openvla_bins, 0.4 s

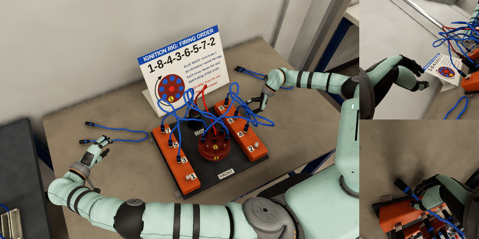R 313 -52 1251, -89 28 35, 37 90 24, 20, tips 13 23 104, 20 56 105, 6 56 105. L -250 94 928, 32 -21 93, -27 91 30, 22, tips 13 -22 105, 20 -57 105, 5 -57 105. Base. Camera 1052, -3 -56 -83

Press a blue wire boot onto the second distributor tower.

128 128 128 128 128 128 42 128 130 128 128 126 128 128 126 128 128 128 128 128 128 128 70 128 128 128 128 128 128 128 128 128 128 128 128
